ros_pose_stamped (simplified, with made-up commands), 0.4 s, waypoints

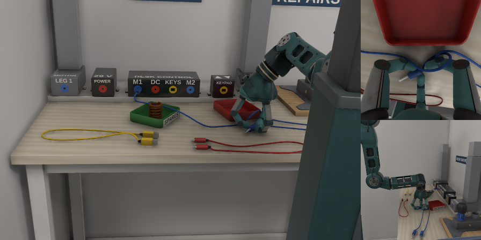R 357 125 778, 0 0 -100, -9 -100 0, 21, tips 0 -17 137, 17 10 136, -17 10 136. Base. Camera -611 282 1189, 92 5 -38, 7 -100 4
pose: {position: {x: 0.3573, y: 0.1253, z: 0.7781}, orientation: {x: -0.999, y: 0.047, z: -0.001, w: 0.000}}
gripper: {position: 0.0211}
thumb: {thumb_x: 0.0000, thumb_y: -0.0173, thumb_z: 0.1366}
index: {index_x: 0.0170, index_y: 0.0098, index_z: 0.1365}
middle: {middle_x: -0.0170, middle_y: 0.0098, middle_z: 0.1364}
base: {forward: 0.0000, left: 0.0000, turn_left: 0.000}

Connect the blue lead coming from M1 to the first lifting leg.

pose: {position: {x: 0.3566, y: 0.1252, z: 0.7775}, orientation: {x: -0.999, y: 0.047, z: 0.000, w: 0.000}}
gripper: {position: 0.0010}
thumb: {thumb_x: 0.0000, thumb_y: -0.0109, thumb_z: 0.1328}
index: {index_x: 0.0069, index_y: 0.0041, index_z: 0.1314}
middle: {middle_x: -0.0069, middle_y: 0.0042, middle_z: 0.1313}
base: {forward: 0.0001, left: 0.0000, turn_left: 0.000}
